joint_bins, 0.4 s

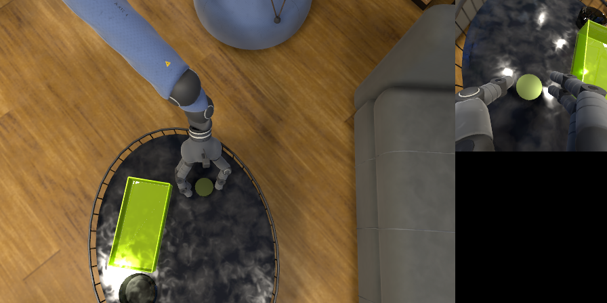R joints 89 26 -126 88 -29 -34 -139, 971 -115 435, 65 6 -76, 21 -97 11, 70, tips 0 -47 176, 15 46 178, -15 46 178. Torso joints 398. Camera 1108 -34 1479, -23 -2 -97, -8 100 0

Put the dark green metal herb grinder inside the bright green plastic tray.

124 126 127 124 132 128 126 115 128 127 128 128 128 128 128 128 128 128
